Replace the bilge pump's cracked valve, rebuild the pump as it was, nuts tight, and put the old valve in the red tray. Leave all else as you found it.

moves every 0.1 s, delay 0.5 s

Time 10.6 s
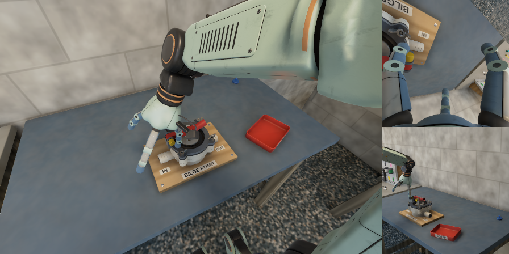C547 R474594319461591485415458467142t500418647i571541647m429541647e545510260

R498508493
R499503489
R502500488
R505500488t500501500
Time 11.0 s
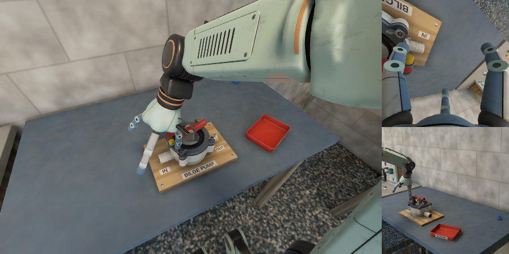C547 R473598319461591485416458467142t500418647i571541647m429541647e544510261

R509500490
R512500493
R514500497
R514500502t500497499
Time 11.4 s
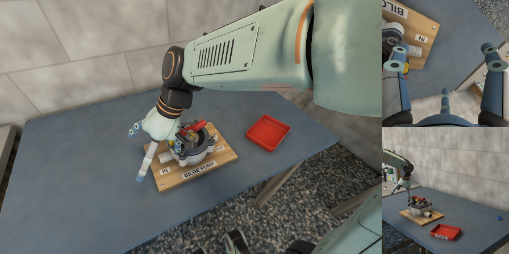C547 R473601316460591485416457466142t500417647i571541647m429541647e545510261

R512500510
R508500516t500495498
R494500521
R480500521t500496498
